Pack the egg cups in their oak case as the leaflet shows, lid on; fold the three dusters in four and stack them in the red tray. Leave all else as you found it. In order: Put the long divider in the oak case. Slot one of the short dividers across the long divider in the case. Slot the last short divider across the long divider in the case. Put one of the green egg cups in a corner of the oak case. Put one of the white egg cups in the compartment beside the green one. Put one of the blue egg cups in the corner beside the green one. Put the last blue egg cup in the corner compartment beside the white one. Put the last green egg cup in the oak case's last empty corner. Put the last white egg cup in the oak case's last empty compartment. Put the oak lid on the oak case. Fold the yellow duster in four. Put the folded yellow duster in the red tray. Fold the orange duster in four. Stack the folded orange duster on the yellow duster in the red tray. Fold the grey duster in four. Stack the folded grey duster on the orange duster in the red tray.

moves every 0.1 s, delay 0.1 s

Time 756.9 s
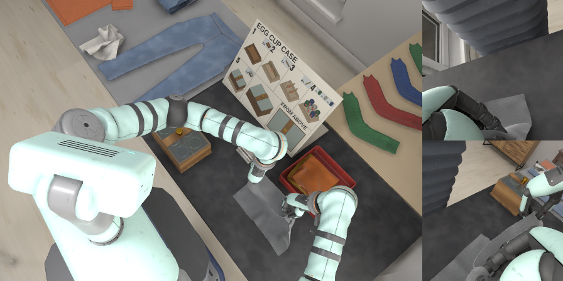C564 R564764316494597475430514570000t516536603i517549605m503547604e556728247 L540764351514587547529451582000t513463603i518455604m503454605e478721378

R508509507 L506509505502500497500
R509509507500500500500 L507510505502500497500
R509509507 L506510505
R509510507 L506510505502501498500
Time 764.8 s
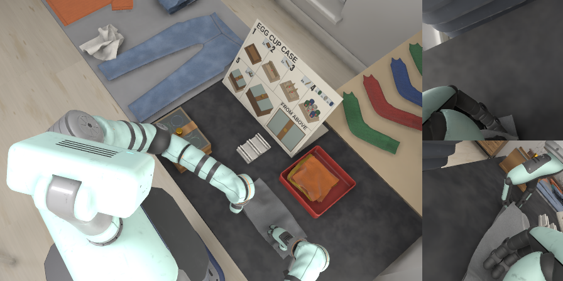C564 R559803304498600503443496582034t513514604i518561606m503560605e532748229 L530800340529577557523436574000t513463603i518455604m503454605e463741366

Rt500494500i500504500m500504500
Rt500494500i500504500m500504500 L498498501
Rt500494500i500504500m500504500 L498498501
R498499499i500503500m500503500 L498499502
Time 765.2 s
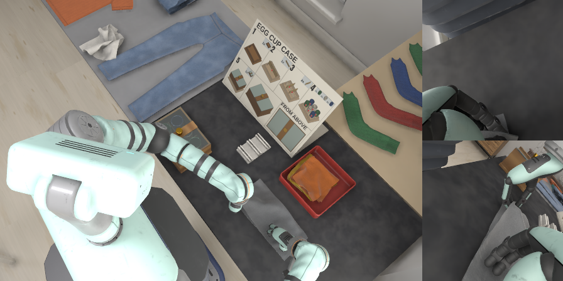C564 R559803304498600503443496582043t513510604i518565605m503565605e532748229 L529800340529577557523436574000t513463603i518454604m503454605e462741367

Rt500495500i500503500m500503500 L498499502
hold
hold
Rt501498500i500501500
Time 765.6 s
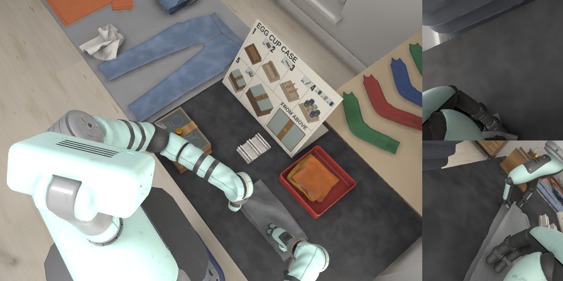C564 R559803304498600503443496582049t512507604i518568605m503569605e532748229 L529800341529577557523436574000t513463603i518454604m503454605e462741367

Rt501499500
hold
Rt501500501
hold
Rt501501501
R499500500t500501500i500499500
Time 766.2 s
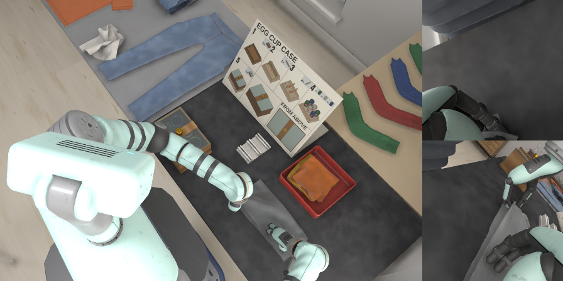C564 R559803304498600503443496582049t513507605i518569605m503569605e532748229 L529800341529577557523436574000t513463603i518454604m503454605e462741367

Rt500506500i500496500m500498500
Rt500500499i500501500m500501500
Rt500502500i500498500m500498500
Rt501508499i500494499m500496499
hold
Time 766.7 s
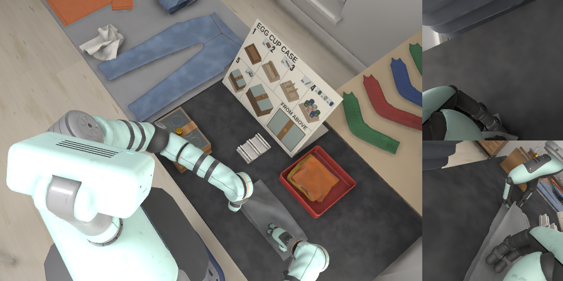C564 R559803304498600503443497582044t513509604i518566605m503567605e532748229 L529800341529577557523436574000t513463603i518454604m503454605e462741367

Rt500506500i500496500m500497500 L499499498
Rt500496501i500507501m500504501 L500499495
L500499492
Rt499494500i500506500 L500499494
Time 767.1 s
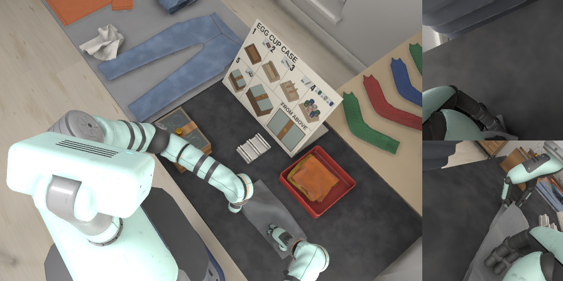C564 R559803304498600503443496582042t513512605i518567606m503568605e532748229 L529801339529577557523436574000t513463603i518454604m503454605e463741366

Rt500494500
hold
R499499500t500496500
hold
hold
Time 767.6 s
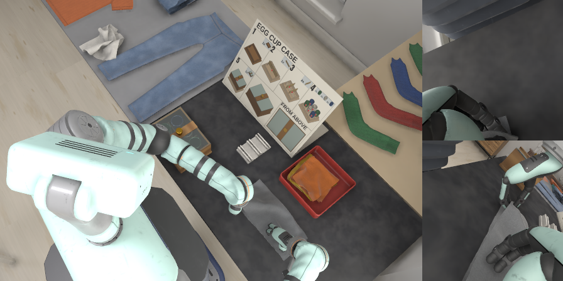C564 R559803304498600503443496582049t513508605i518569605m503569605e532748229 L529801338529577557523436574000t513463603i518454604m503454605e463741365

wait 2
Rt500499500
L499499500
Rt500500499 L499500500
R499500500
Rt500501500
R499500500 L499500500
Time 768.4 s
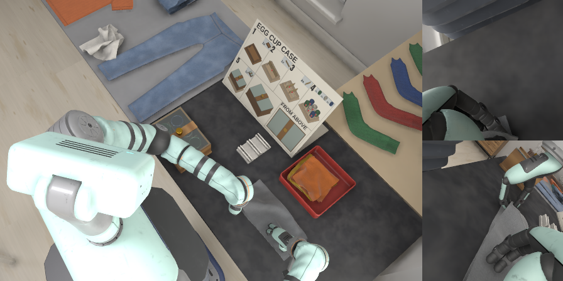C564 R559803304498600503443496582049t512508604i518569605m503569605e532748229 L529801338529577557523436574000t513463603i518454604m503454605e463741365

hold
R500500499t501502500
R500500497 L499500500
R500500497
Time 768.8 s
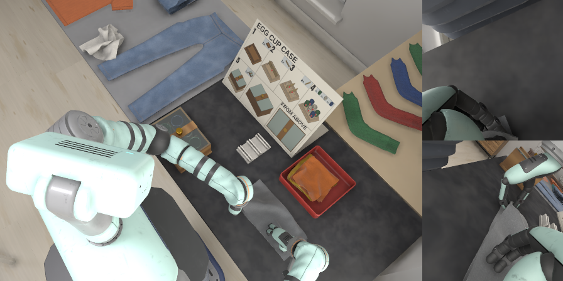C564 R559803303498600503443497582047t513509604i518569605m503569605e532748229 L529801338529577557523436574000t513463603i518454604m503454605e463741365

R500500497
R500500496 L499499500
R500499496t501499501 L499500500
R500499497t501498501
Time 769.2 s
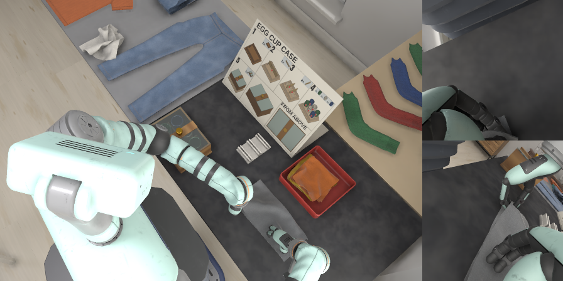C564 R559803302498600503443497582045t513511604i518569605m503569605e532747228 L529802339529577557523436574000t513463603i518454604m503454605e463741365

R500500497
R500500497t501497501
R500500497t501496500 L499500500
R500501497
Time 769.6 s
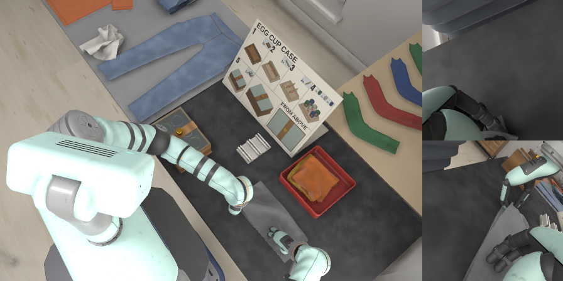C564 R560803301498600503443496582045t513512605i518569605m503569605e532747227 L529802339529577557523436574000t513463603i518454604m503454605e463741365

R500501496t501495500 L500500499
R500500496
R501500496
Rt501494500 L499499500
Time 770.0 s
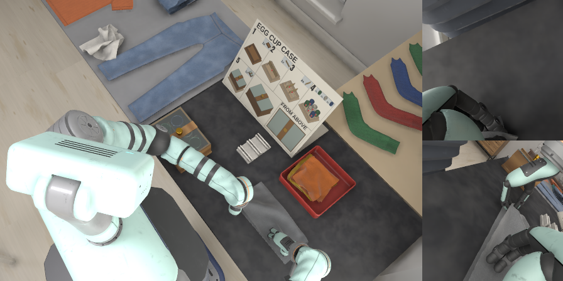C564 R560803300498600503443496582045t513511605i518569605m503569605e532747226 L529802338529577557523436574000t513463603i518454604m503454605e463741365

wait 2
Rt501494500
hold
Rt500493500
L499496500
L499493500
L500494497
